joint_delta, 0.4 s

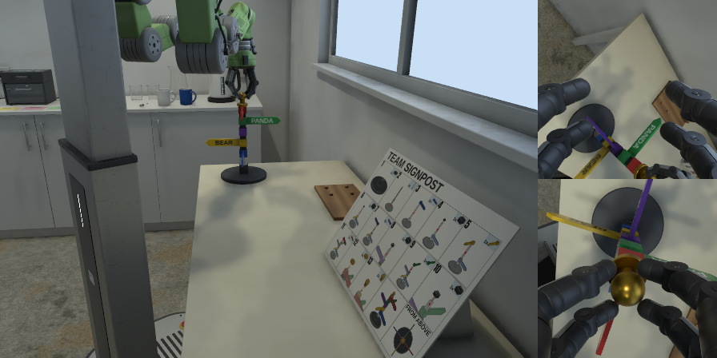R joints -45 9 79 18 50 -135 112, 433 158 304, 0 0 -100, 96 -29 0, 15, tips 18 -15 147, 18 15 146, -18 16 147, -18 -15 147. L joints 33 10 81 25 90 -137 144, 582 351 409, 37 -46 -81, 24 -79 56, 55, tips 18 36 146, 18 -36 146, -18 -36 147, -18 36 146. Torso joints 816. Base. Camera -398 -1081 538, 57 75 -34, 79 -61 0

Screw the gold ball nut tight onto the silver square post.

R502503445582545443029501t500500500i500500500m500500500r500499500 L500500500500500500500501t500500500i500500500m500500500r500500500 B500500500
